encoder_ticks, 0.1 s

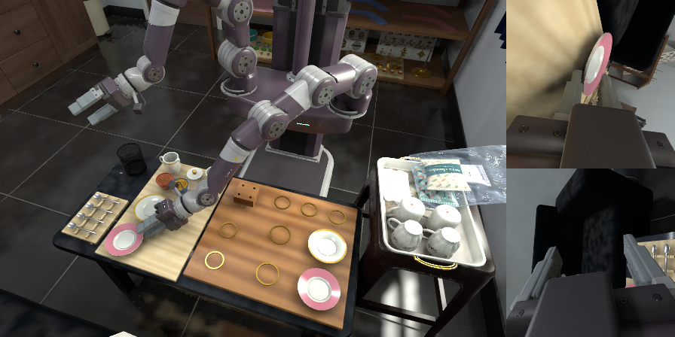R joints 38 2 34 116 0 -42 59, 447 -498 317, 73 -59 -34, -54 -21 -81, 85. L joints -39 84 13 41 -28 -25 110, 592 -294 41, 57 -71 -42, 26 -33 91, 24. Torso joints 363. Base. Camera 937 179 822, -64 -23 -73, -33 94 -1
2486,2069,2436,3369,2051,1566,2724,85,1607,3000,2198,2515,1733,1764,3298,24,363,0,0,2048

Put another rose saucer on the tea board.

2486,2069,2436,3369,2051,1565,2724,85,1607,3053,2154,2475,1700,1786,3338,24,363,0,0,2048
